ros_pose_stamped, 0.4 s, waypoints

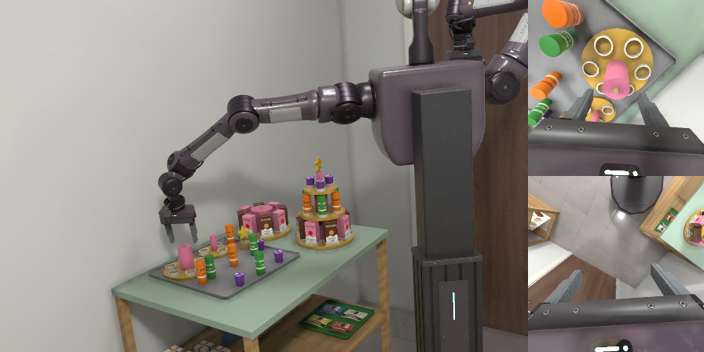R 375 -237 522, 0 0 -100, 0 100 0, 110. L 210 781 120, 20 -5 -98, 22 98 0, 72. Base. Camera -1534 467 730, 97 1 -23, -1 -99 -10
right_pose: {position: {x: 0.3748, y: -0.2368, z: 0.5217}, orientation: {x: 0.000, y: -1.000, z: 0.000, w: 0.001}}
right_gripper: {position: 0.1100}
left_pose: {position: {x: 0.2098, y: 0.7810, z: 0.1203}, orientation: {x: 0.111, y: 0.988, z: -0.012, w: 0.104}}
left_gripper: {position: 0.0717}
base: {forward: 0.0000, left: 0.0000, turn_left: 0.000}

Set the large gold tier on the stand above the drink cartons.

right_pose: {position: {x: 0.3750, y: -0.2365, z: 0.5217}, orientation: {x: 0.000, y: -1.000, z: 0.001, w: 0.001}}
left_pose: {position: {x: 0.2114, y: 0.7800, z: 0.0742}, orientation: {x: 0.111, y: 0.988, z: -0.012, w: 0.104}}
base: {forward: -0.0001, left: 0.0000, turn_left: 0.000}
